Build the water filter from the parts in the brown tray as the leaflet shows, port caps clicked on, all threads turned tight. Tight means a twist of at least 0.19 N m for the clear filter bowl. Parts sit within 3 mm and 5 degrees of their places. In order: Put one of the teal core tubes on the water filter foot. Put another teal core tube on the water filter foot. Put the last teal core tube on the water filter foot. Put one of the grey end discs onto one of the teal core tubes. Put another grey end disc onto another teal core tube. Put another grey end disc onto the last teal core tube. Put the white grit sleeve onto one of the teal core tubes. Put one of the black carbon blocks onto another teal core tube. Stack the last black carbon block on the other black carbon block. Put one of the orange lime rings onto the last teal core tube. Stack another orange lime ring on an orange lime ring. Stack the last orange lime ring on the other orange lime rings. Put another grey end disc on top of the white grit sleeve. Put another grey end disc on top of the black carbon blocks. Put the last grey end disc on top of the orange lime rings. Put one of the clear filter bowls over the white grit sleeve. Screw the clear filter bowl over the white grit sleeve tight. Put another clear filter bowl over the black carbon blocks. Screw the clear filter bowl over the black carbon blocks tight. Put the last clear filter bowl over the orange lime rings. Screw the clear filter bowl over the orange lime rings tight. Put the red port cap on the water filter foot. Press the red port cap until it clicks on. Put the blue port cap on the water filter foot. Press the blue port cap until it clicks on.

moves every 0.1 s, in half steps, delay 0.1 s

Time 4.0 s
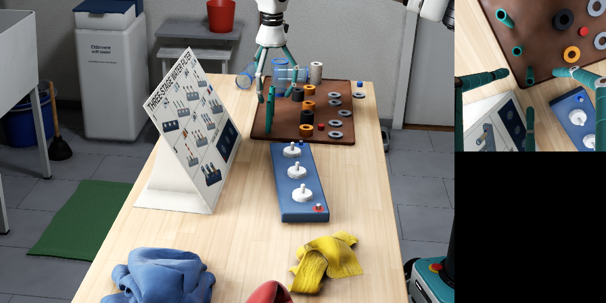C527 R530674681500600500549500413078t500456700i540523700m460523700e588603749

Rt500512500i489494500m511494500
Rt500513500i489494500m511494500
Rt500513500i489494500m511494500
Rt500506500i490494500m510494500
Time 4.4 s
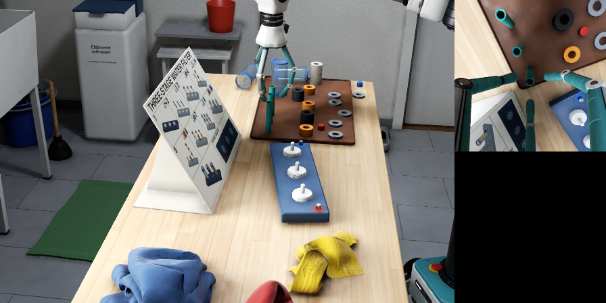C527 R530674681500600500549500413046t500473700i526515700m474516700e588603749

R504496495t500504500i495497500m505497500
R504494495t500504499i497498499m503498499
Rt500501500i499499500m501499500
hold
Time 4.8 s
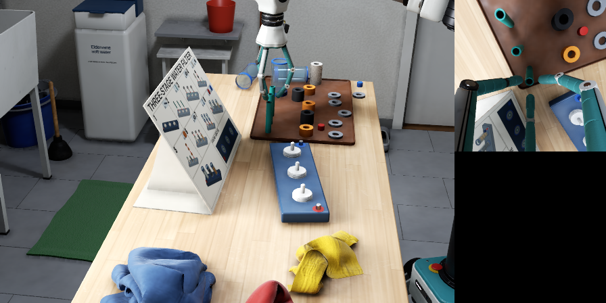C527 R531674681500600500549500413029t500480699i519511699m481511699e588603749

R503496497
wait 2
R503508499502500501500
R500522500e498506499
R500542500e499512502
R500554500
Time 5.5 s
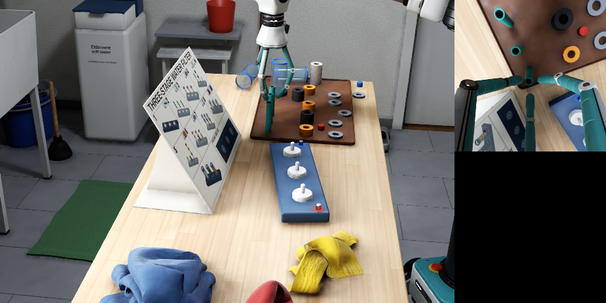C527 R531674680500600500549500413030t500479700i518511700m482511700e588603749

R503560499
R503560499
R503548499
R503534497
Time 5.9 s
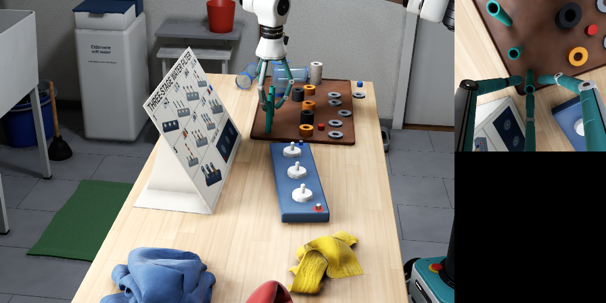C527 R530682681500600500549500413030t500479700i518511700m482511700e587606749

R503518499
hold
hold
hold
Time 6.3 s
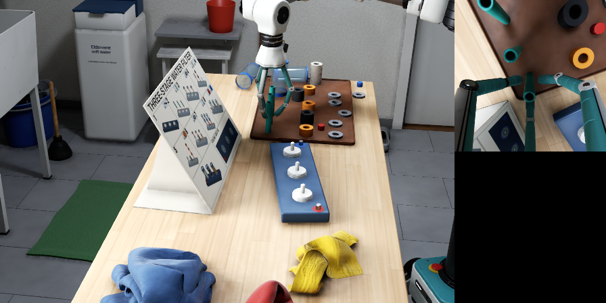C527 R530688681500600500549500413030t500479700i518511700m482511700e587608749

hold
Rt500506500i495497500m505497500
hold
Rt500506500i495497500m505497500
Rt500506500i495497500m505497500
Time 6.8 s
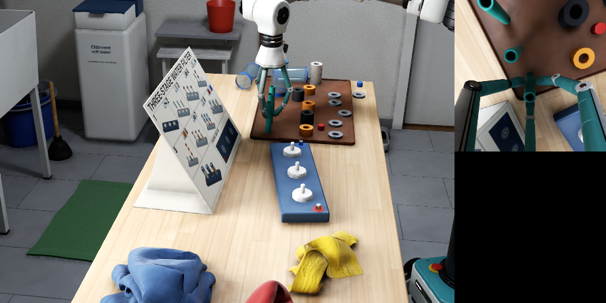C527 R530688681500600500549500413021t500484700i515508700m485508700e587608749

Rt500506500i495497500m505497500
Rt500502500i495497500m501499500
Rt500504498i494497497m506497497
Rt500506497i492496496m509495496
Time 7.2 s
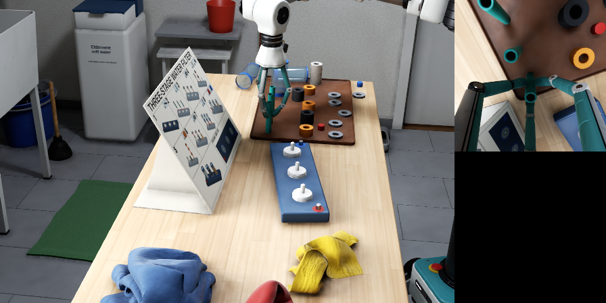C527 R530688681500600500549500413014t500487700i511506701m488507700e587608749

R503490497
R503476497
R503456495i493495497m508496497
R503434488
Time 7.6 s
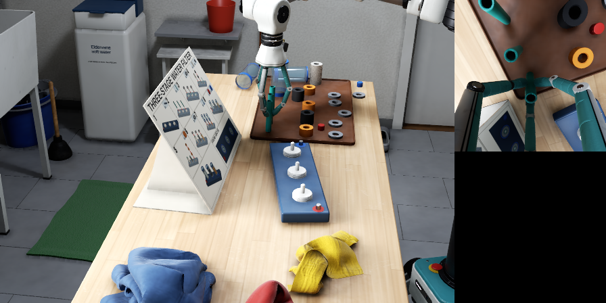C527 R530687681500600500549500413012t500488699i511507700m489507700e587608749

R507424466
R512424431
R519438397
R521452373e461470413
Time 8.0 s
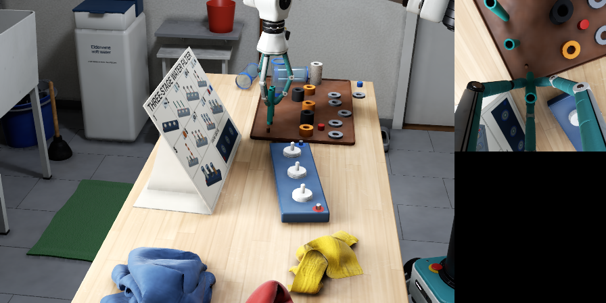C527 R531676675500600500549500413012t500488699i511506699m489507700e586604746

R525466361
R524474357
R525478355
R525480355
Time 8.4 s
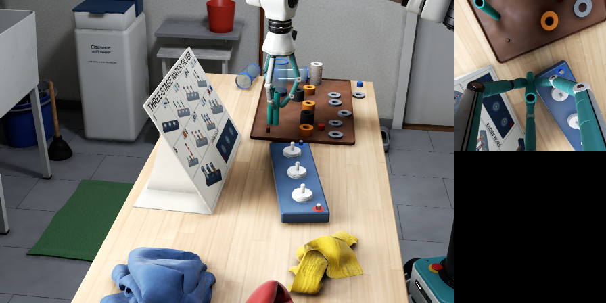C527 R533671657500600501549501413012t500488699i511506699m489507700e580600732

R527482356
R526482358
R524480357
R525480355
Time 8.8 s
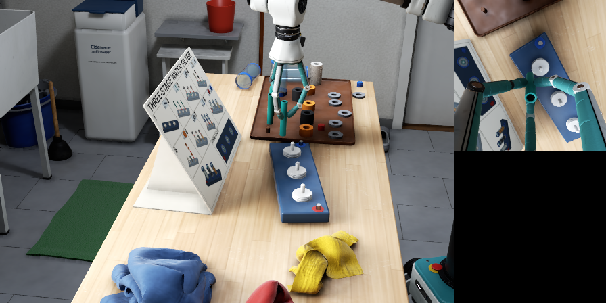C527 R537668632500600501549501413012t500488699i511506699m489507700e575598715

R525480355
R527480356
R526480358
R524480357i492496497m507495497
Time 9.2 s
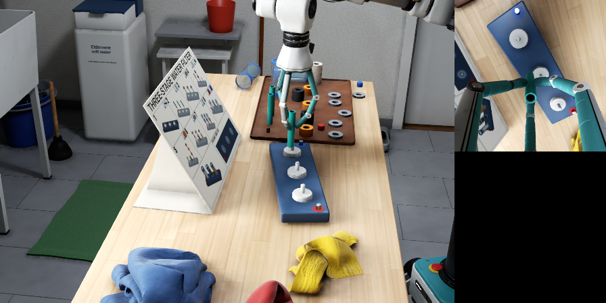C527 R539666610500600501549501413012t500488699i511506699m489507700e573597695

R524484359
R525492361
R523508379
R520526405
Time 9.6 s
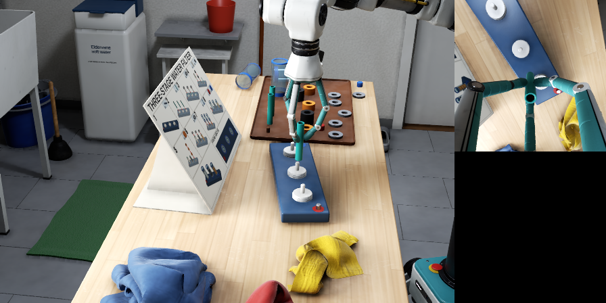C527 R542664589500600501549501413012t500488699i511507699m488506699e576597673

R514538436
R507538466
R505530485
R503516495
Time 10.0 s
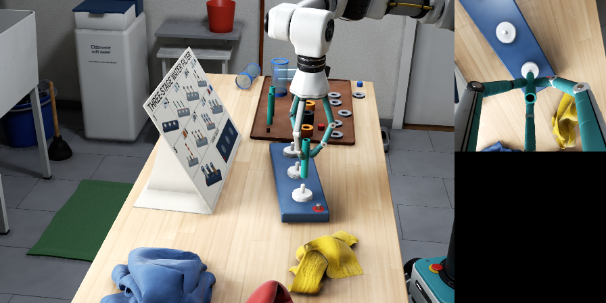C527 R544669579500600501549501413012t500488699i511507699m488506699e579600661

hold
hold
hold
hold
Ri494495497m508496497
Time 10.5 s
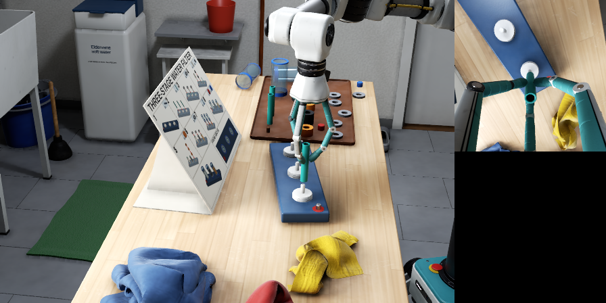C527 R544671578500600500549500413012t500488699i511507699m488506699e579601661

hold
R502502501
R502506501
R502512501498500499500
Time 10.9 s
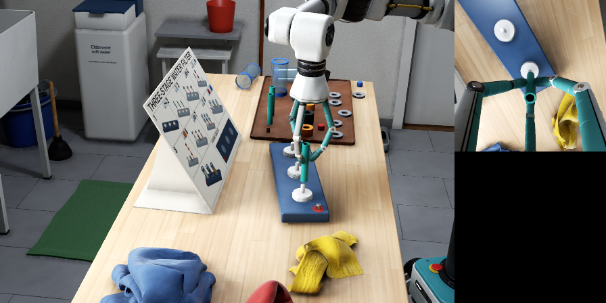C527 R544671578500600500549500413012t500488699i511506699m489507699e579601661

R502514501
R502514501
R503514499
R503516499
